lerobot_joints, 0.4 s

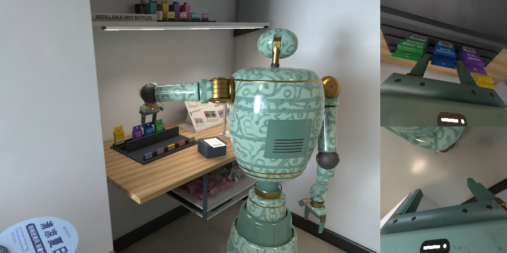R joints -19 -1 17 61 22 -43 66, 87 -311 468, 0 0 -100, 98 18 0, 110. L joints 74 78 -76 83 104 -87 72, 464 573 936, 14 12 -98, -65 76 0, 66. Torso joints 338. Base. Camera -1205 494 1500, 94 -9 -33, -10 -100 1
{"right_j1.pos": -18.5, "right_j2.pos": -1.2, "right_j3.pos": 17.4, "right_j4.pos": 60.9, "right_j5.pos": 21.9, "right_j6.pos": -42.8, "right_j7.pos": 65.7, "right_grip.pos": 100, "left_j1.pos": 74.0, "left_j2.pos": 78.3, "left_j3.pos": -76.4, "left_j4.pos": 83.2, "left_j5.pos": 104.2, "left_j6.pos": -87.3, "left_j7.pos": 72.5, "left_grip.pos": 60, "t1.pos": 338.1, "forward.pos": 0.0, "left.pos": 0.0, "turn_left.pos": 0.0}

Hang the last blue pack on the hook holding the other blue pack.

{"right_j1.pos": -18.5, "right_j2.pos": -1.2, "right_j3.pos": 17.4, "right_j4.pos": 60.9, "right_j5.pos": 21.9, "right_j6.pos": -42.8, "right_j7.pos": 65.7, "right_grip.pos": 100, "left_j1.pos": 73.2, "left_j2.pos": 78.0, "left_j3.pos": -76.6, "left_j4.pos": 83.0, "left_j5.pos": 103.2, "left_j6.pos": -85.9, "left_j7.pos": 72.2, "left_grip.pos": 60, "t1.pos": 338.1, "forward.pos": 0.0, "left.pos": 0.0, "turn_left.pos": 0.0}
